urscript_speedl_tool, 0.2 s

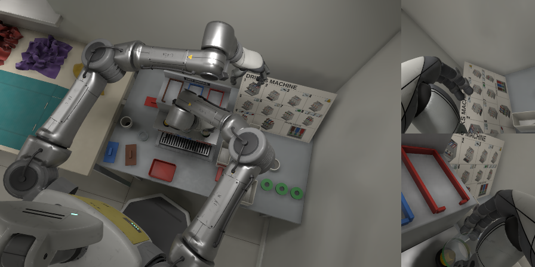R 21 1041 391, 0 100 -1, 97 0 24, 39, tips 14 23 134, 26 77 135, 7 78 135, -11 47 60. L 154 753 448, 0 100 0, -99 0 -11, 67, tips 12 -9 134, 26 -92 136, 7 -93 135, -11 -44 71. Base. Camera 1271, 0 94 33, 100 0 0

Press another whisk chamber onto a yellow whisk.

speedl(in_tool([0.002, 0.001, 0.014, -0.01, 0.03, 0.01]), a=5) # right
rq_move(195) # right
set_thumb([0.000, 0.000, 0.000]) # right
set_index([0.000, 0.000, 0.000]) # right
set_middle([0.000, 0.000, 0.000]) # right
set_ring([0.000, 0.000, 0.000]) # right
speedl(in_tool([0.000, -0.003, 0.001, 0.00, 0.00, 0.00]), a=5) # left
rq_move(91) # left
set_thumb([0.000, 0.000, 0.000]) # left
set_index([0.000, 0.000, 0.000]) # left
set_middle([0.000, 0.000, 0.000]) # left
set_ring([0.000, 0.000, 0.000]) # left
set_base([0.000, 0.000, 0.00])
